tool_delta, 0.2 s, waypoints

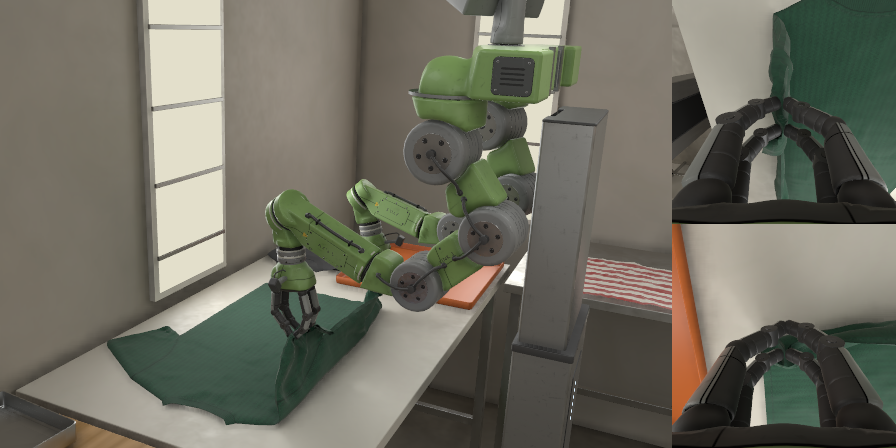R 150 691 1777, 24 96 -11, -43 0 -90, 0, tips 18 -2 147, 18 7 149, -18 8 146, -18 -8 147. L -64 625 1350, 8 100 -4, -90 9 42, 0, tips 18 5 147, 18 -11 147, -18 -9 147, -18 6 147. Base. Camera 779, 1 28 96, 100 -3 0

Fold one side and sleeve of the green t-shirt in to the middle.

R499500499500500500501t500534474i500451458m500455465r500545464 L500502499501500501500t500466476i500547463m500546463r500455462 B500500500
